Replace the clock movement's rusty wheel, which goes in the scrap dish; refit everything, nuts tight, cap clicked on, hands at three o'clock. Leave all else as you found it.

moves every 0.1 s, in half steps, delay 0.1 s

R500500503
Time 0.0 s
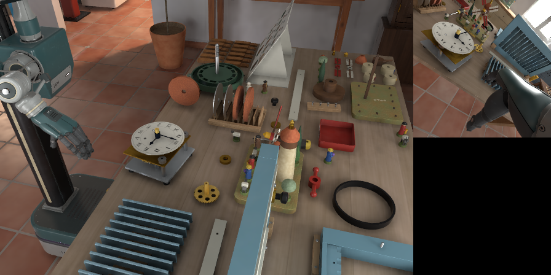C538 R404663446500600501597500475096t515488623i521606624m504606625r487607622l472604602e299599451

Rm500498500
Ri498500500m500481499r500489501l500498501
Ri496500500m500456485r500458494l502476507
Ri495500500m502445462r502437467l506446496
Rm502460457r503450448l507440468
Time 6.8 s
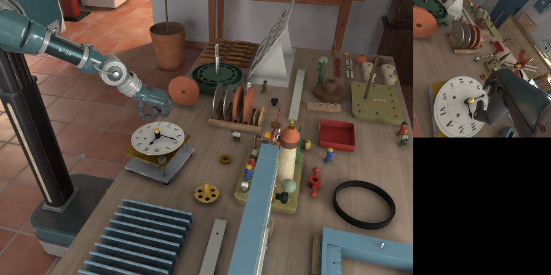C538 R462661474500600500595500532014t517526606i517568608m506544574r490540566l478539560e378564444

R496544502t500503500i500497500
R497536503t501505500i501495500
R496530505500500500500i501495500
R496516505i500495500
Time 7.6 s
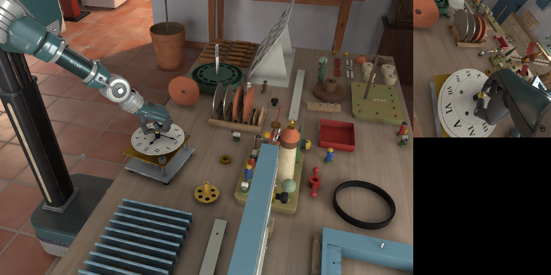C538 R462672474500600500595500531004t518532607i519558609m506544574r490540566l478539560e384566447

Rt500500499i500498499
Rt501510494i502489493m500500498r500500498l501500499
Rt502520488i504480486m500500497r500500497l501500497
Rt504526483i506475480m500500497r500500497
R496500505m500500497r500500497l501500497
Rt504525484i506475481m500500497r500500497
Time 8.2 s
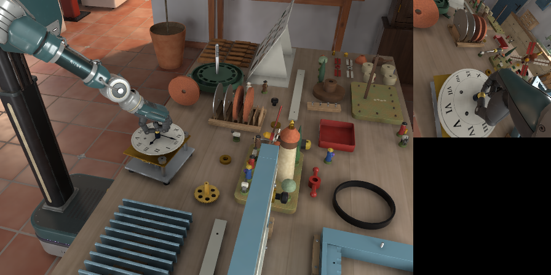C538 R462672474500600500595500531002t518534606i518558608m506544571r490540563l479539557e384566447

Rt503521487i505478484m500500497r500500497l500500498
Rt502516491i504481488m500500497r500500497l500500498
Rt501512493i503485491m500500497l500500498
Rt502516491i504482488m500500497r500501497l500501498
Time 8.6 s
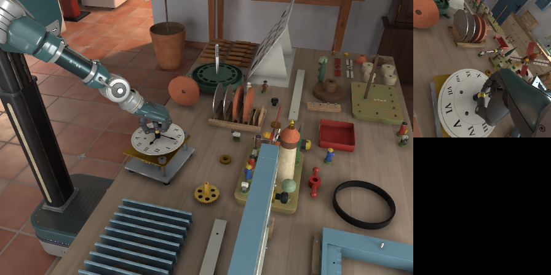C538 R462672474500600500595500531002t518534606i519558609m506544567r490540559l479539554e384566447

Rt502519488i504480485m500500497l500501498
Rt503522486i505478483m500500497
Rt504524484i506476481m500501498r500501499l500501499
Rt504526482i507474478l500501499
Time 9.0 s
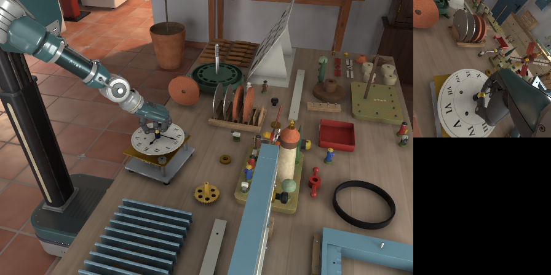C538 R462672474500600500595500531002t518534606i518558609m506544563r490541557l478541552e384566447

Ri507474478r499501499
R498502506r499501499l500501499
Rr500502499
hold
R498500506
R498498506e490514487
R498494506e486518483
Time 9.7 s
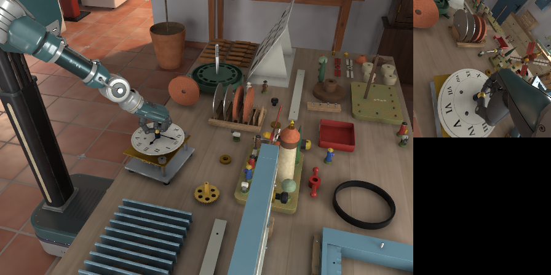C538 R462672474500600500595500531002t518535606i518558609m506545563r490543556l478542551e383567446

R498490506e486512486
R498488506t503523484i506476480r499500500e490510490
R498484506t504525481i507474477
R498482506
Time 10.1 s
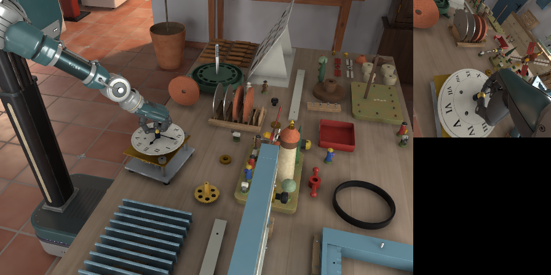C538 R462670474500600500595500531002t518535606i518558609m506545563r490543556l478542551e381568444

R496490505t503524483i506475479
R497490503t502520487i505478483m500501499r500501499
R497484503t501516491i504481487m500501498r500501498l500501499
R496478505t501512494i503485490
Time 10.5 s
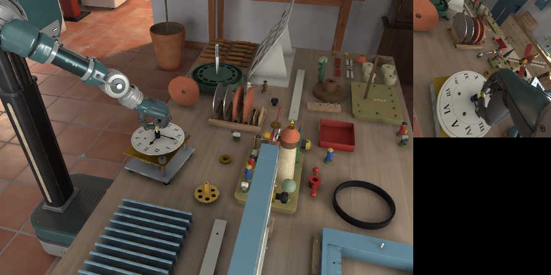C538 R462667474500600500595500531002t517535606i518558609m506546562r490544555l478542550e379567443

R496474505t501511494r500501500
R496476505m500500501r500500501l501499501
hold
hold
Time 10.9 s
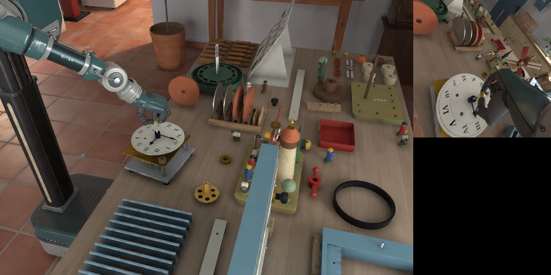C538 R461663474500600500595500531002t517534606i519557609m506546562r490544555l478542550e377566442

R500500503
hold
hold
hold
R496498499
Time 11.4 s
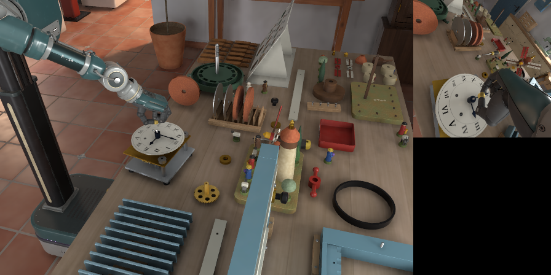C538 R462663474500600500595500531002t517534606i519557609m506546562r490544555l478542551e377566442

R496494492500502500500
R497490482500504500500
R497486472500504500500e480508486
R493482461500506500500e473510483
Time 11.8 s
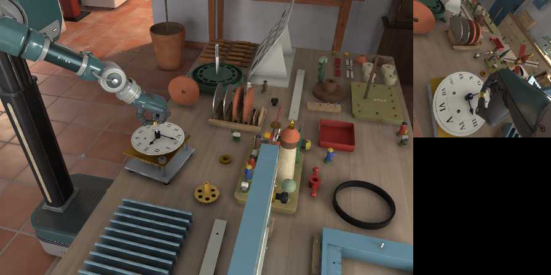C538 R461661469500600500596500529002t517534606i519557609m506546562r490544555l478542551e374567440

R490476446500508500500e462510480
R486468426500510500500t503512494m500499501e451506478
R476460403498514499500e442508476
R469452387498516499500e432506476
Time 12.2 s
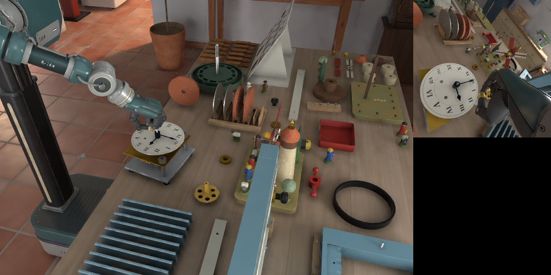C538 R458654450500600500598500520002t517534606i519557609m506545563r490544555l478542551e363568436

R460452385499518502500e431506480
R453454390499518502500t503513493i503485489e435504485
R448458396499518502500t503516491i503482487e439504489
R442464401500518500500t503519489i504480485e438506491
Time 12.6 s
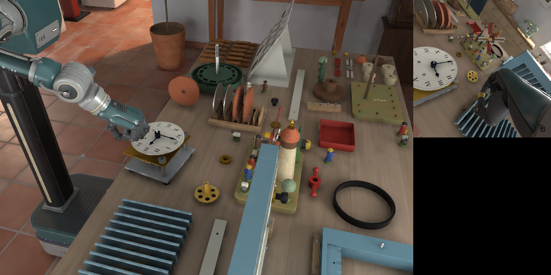C538 R449645428500600500600500508002t518534606i518557609m506545563r490544555l478542551e348569432

R437472407500518500500t503522487i506478483e439510492
R435478416499516502500t503524485i506476480e444516493
R434486426499516502500t503526483i506474478e447518495
R435494434499514502500e450524495
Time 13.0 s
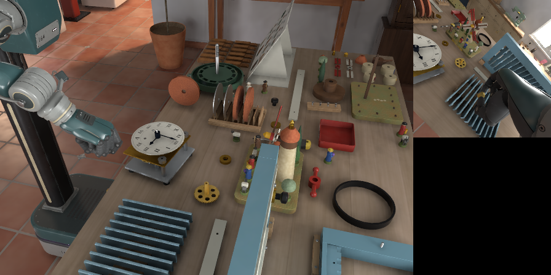C538 R435641409500600501600500495002t518534606i518558609m506545563r490544555l478542551e335571431

R439502445499512502500i507474478e453530495
R445510457499510502500i507474477e455540495
R453514469499508502500t503524484i506475479
R461516478t503522486i506477481m500500499
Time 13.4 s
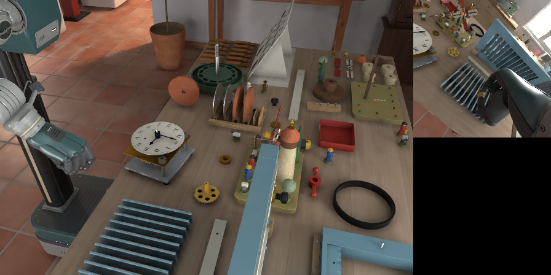C538 R424643399500600501599500488002t518534606i518558609m506545563r490544555l478542551e325579430

R467518486500504500500t502518490i505480485m500501498r500500499l500500499e472532500
R469524490t502513493i504484489r500501499e477530499
R473532496t501511494i503486490r500500499e483530499
R476540501499498502500m500500501e486532499
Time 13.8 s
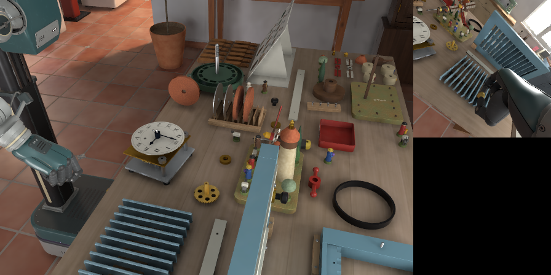C538 R417649396500600501599500486003t518534606i518557609m506546561r490544555l478542550e320584430

R486548511499494502500e491534498
R498550524500490500500e498540496
R512548533500488500500e505548494
R522542539498484499500r500500501l501500501e515546491
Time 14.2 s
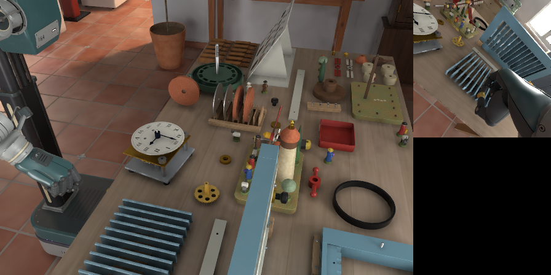C538 R417660400500600501600500493003t518534606i519557609m506546562r490543554l478542550e319591430

R530534542500482500500
R534526543500482500500
R535520542500482500500
R535514542500482500500e529530496
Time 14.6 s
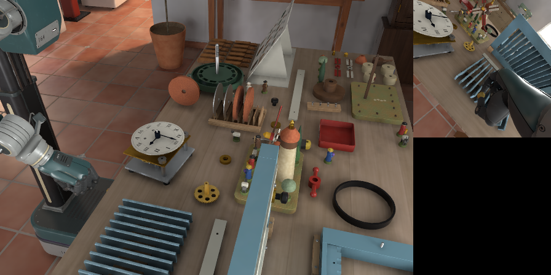C538 R425666408500600501600500507003t518534606i519557609m506546562r490543556l478542550e324601429

R535508542498484499500e532514495
R535504539498484499500e532510495
R532504537500484500500e531512497
R530498533500484500500e530514498
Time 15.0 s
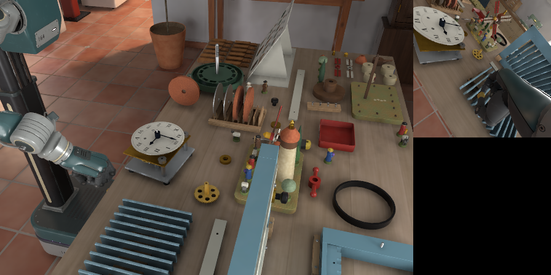C538 R433668416500600500598500519003t518534606i519557609m506546562r490543556l478542550e331603428

R526496529500486500500e527508499
R521496525500488500500e527506499
R519494521500490500500e524504499
R513496519500494500500
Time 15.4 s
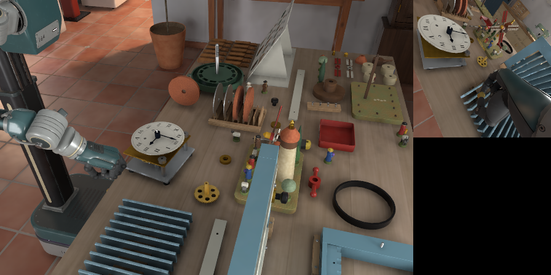C538 R438667422500600500596500529003t518534606i519557609m506546562r490543556l478542550e336605428

R510496513500496500500
R504496508500496500500
hold
hold
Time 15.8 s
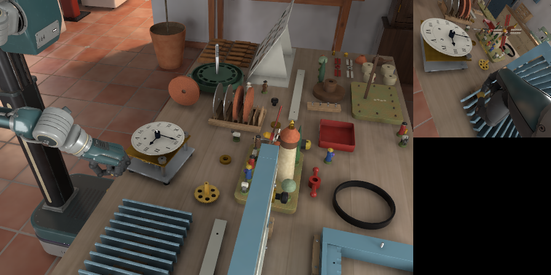C538 R439667423500600500595500531003t518534606i519557609m506546562r490543556l478542550e338605428

hold
hold
hold
R500498503
R500496503
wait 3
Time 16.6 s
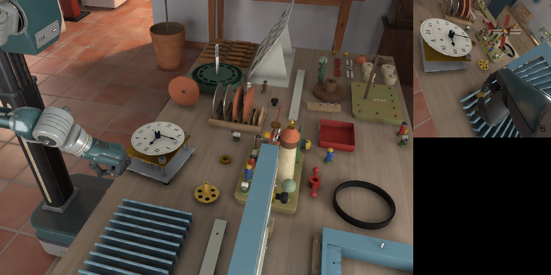C538 R439667423500600500595500531003t518534606i519557609m506546562r490543556l478542550e338605428

R513508506t502510496i502487491
R531520510t502508497i501488492
R553538515t502507497i502490493
R570548519t501506497i502491494
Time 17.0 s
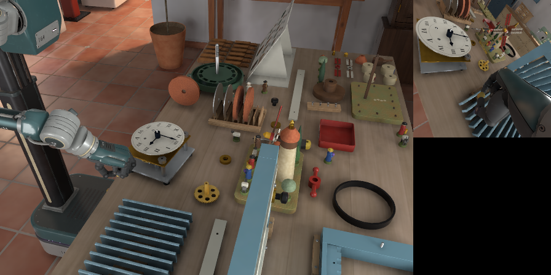C538 R446671424500600500595500531003t519534606i518557608m506546562r490543556l478542550e344609428

R585558523498500499500t501506498i502492495
R593562525i502491495
R596564524t501507497i502490494e605544542
R592564524t500509496i501490493e605542552
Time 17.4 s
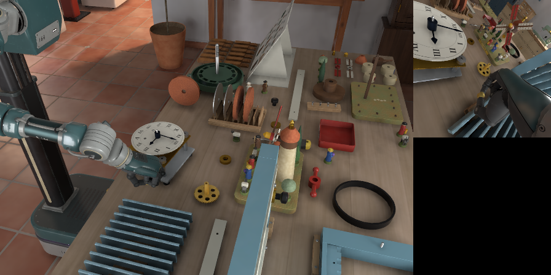C538 R466685428499600501595500531003t519533607i520557608m506546562r490543556l478542550e365618435

R572562520t501510496i501489493e592536552
R548558514t501510495i502488492e570536550
R523550506t501511495e545532540
R505546504
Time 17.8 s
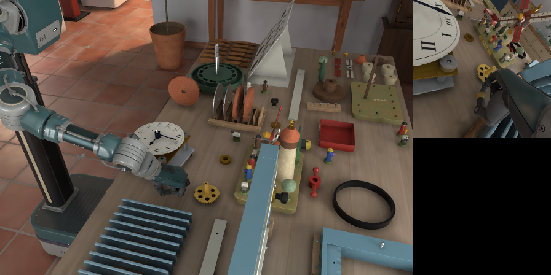C538 R478698431500600500595500531003t519533607i522557608m506546562r490543556l478542550e381626444

R497536503t501509496i499489493
R496528505t501505498i498492495
R497514503t501502499i499497498
Rt500499500i501500500
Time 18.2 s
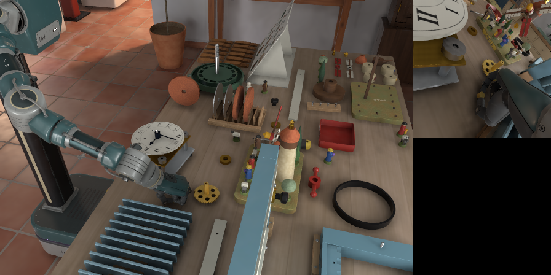C538 R478704431500600500595500531003t518533607i520557608m506546562r490543556l478542550e383629447

Rt500498500i502501500
Rt500498500i501502500
Rt500497500i501503500
Rt500494501i500508500m500499503r500498502l500499502
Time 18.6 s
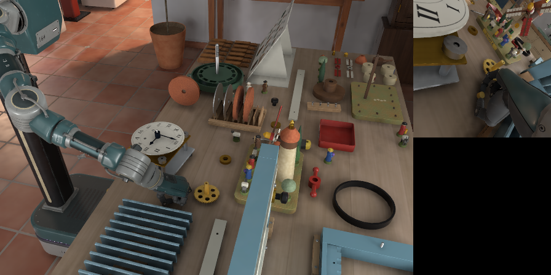C538 R478705431500600500595500531007t518531607i522559608m506546562r490543556l478542550e383629447

Rt499494501i497511500m500499506r500499504l500499503
Rt499496500i495510499r500498507l501498506
Rt499498499i496504500m500500506l500499503
Ri498499500m500500505r500500504
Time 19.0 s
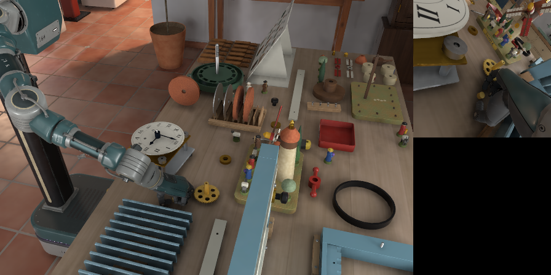C538 R478705431500600500595500531017t517525607i518570607m506544570r490541563l478540556e383629447

Rt500501499m500499505r500500502l500500502
Rt500501500i499498500r500500502
Ri499498500m500499502
Ri500499500m500500501r500499502l500500502
R497494503
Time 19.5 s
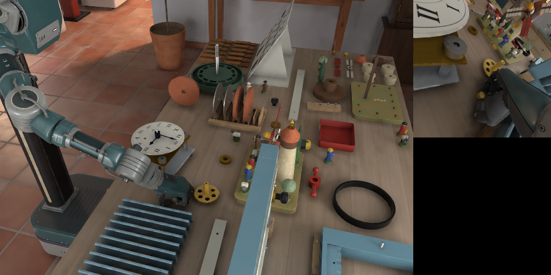C538 R478705431500600500595500531014t517526606i517567608m506543574r490540566l478540558e383629447

R497480503
R497460503l501499501
R499438504
R499426504
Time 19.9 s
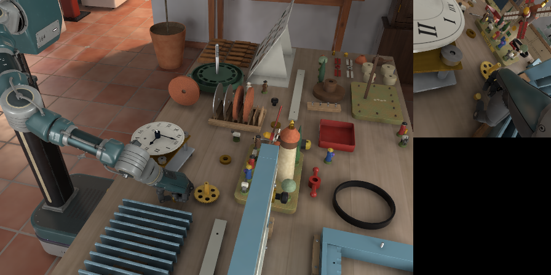C538 R478697431500600500595500531014t517526606i517567608m506543574r490540566l479539560e380626444

R500434503
R499454502
R497476503
hold
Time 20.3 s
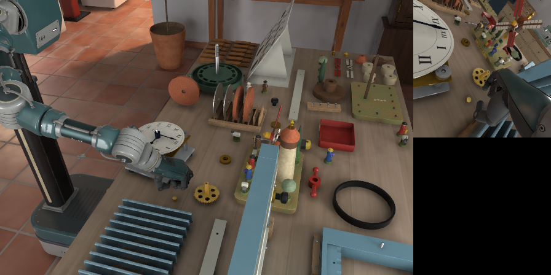C538 R478687431500600500595500531014t517526606i517567608m506543574r490540566l479539560e378621441

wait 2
Rt500500501i500502502m500500501
Rt501494509i499509511m499501512
Rt500481517i501523517m499511532
Rt500469515i503532513m499539546
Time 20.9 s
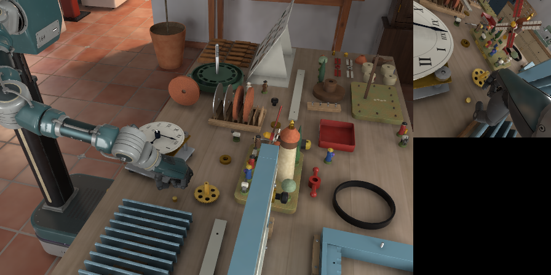C538 R478687431500600500595500531028t518519617i516579620m505544589r490540566l479539560e378621441

Rt500469507i506525505m501559536
Rt498481500i505512499m501544516
Rt498492498i504504499m501527502
hold
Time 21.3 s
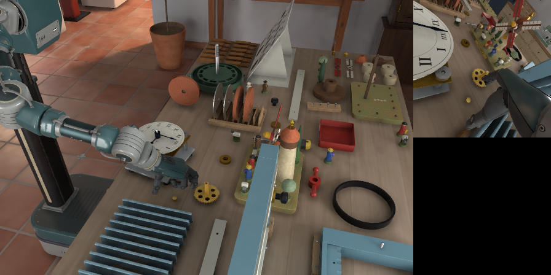C538 R478687431500600500595500531096t516489623i523602625m506601625r490540566l479539560e378621441

hold
hold
R497480503
R499460504t500509502i500497501m500497500e498480493
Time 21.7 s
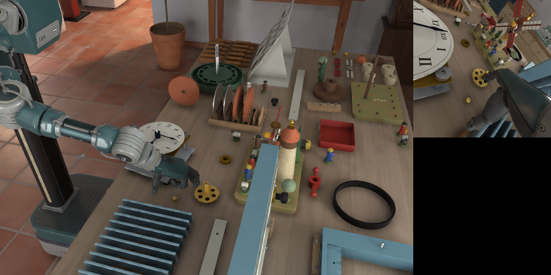C538 R478686431500600500595500531096t515488623i524606624m506606625r490540566l479539560e378621441

R495444512500494500500t500514502i500492501m500492500e496472489
R490438525500484500500t500517501i500489501m500488500
R481440552500464500500t500512500i500488500m500488500
R472446575500444500500t500511500i500489500m500488500
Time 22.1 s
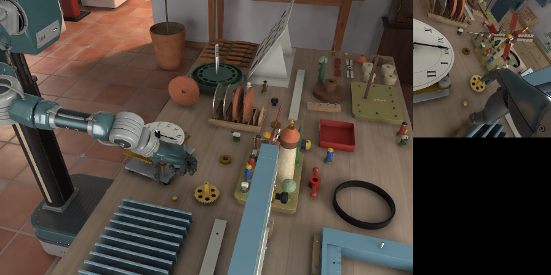C538 R476674436500600500590500544073t515505624i524593626m506594625r490540566l479539560e375615438

R468450590500432500500t500512500i500489500m500488500
R466452596502426501500t500515500i500489500m500488500
R465452600502424501500t500512500i500489500m500488500e521488509
R463452599502426501500t500509500i500488500m500488500e525484510
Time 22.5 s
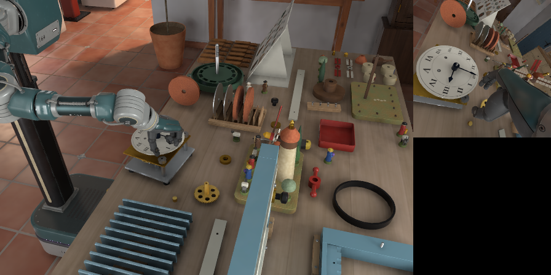C538 R469663456501600499555500583043t515521625i524579626m506579625r490540566l479539560e376613438

R464452595502428501500t500502500i500488500m500489500
R466460589502434501500t500502500i500494500m500495500
R478490565502454501500
R487524538502474501500t500508498i499496499m500497499r500500499l500500499
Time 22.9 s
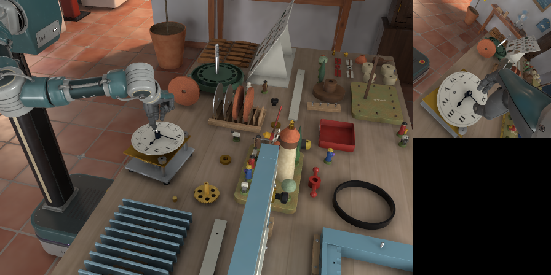C538 R463656473501600500513500599030t515524625i524569626m506569626r490540566l479539560e382612441

R493536515502488501500t500501500i500498500m500499500r499500500l500501500
R496530505t500507499i500495499m500495499r500500499l500500499
R497516503t500498501i500501500m500499500r500500501l500500501
hold
